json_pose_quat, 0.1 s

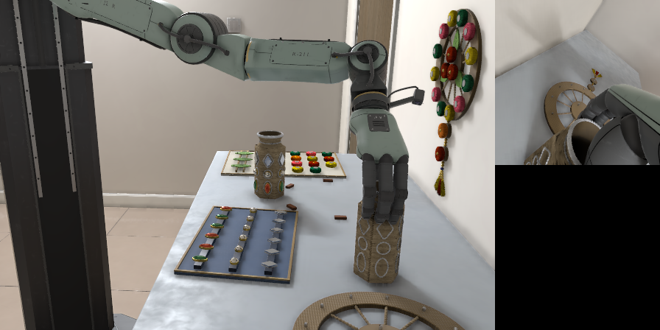R 744 410 136, 0 0 -100, 83 -56 0, 67, tips 20 13 149, 27 99 150, 5 99 150, -16 94 145. Camera 1261 -188 431, -82 50 -29, 52 85 1
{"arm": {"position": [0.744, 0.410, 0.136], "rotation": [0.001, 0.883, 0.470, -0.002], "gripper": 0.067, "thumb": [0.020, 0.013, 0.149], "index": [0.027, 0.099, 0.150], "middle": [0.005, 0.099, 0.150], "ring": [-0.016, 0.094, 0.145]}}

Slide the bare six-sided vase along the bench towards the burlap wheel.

{"arm": {"position": [0.744, 0.410, 0.135], "rotation": [0.002, 0.883, 0.469, 0.000], "gripper": 0.052, "thumb": [0.020, 0.020, 0.149], "index": [0.027, 0.095, 0.150], "middle": [0.005, 0.096, 0.150]}}
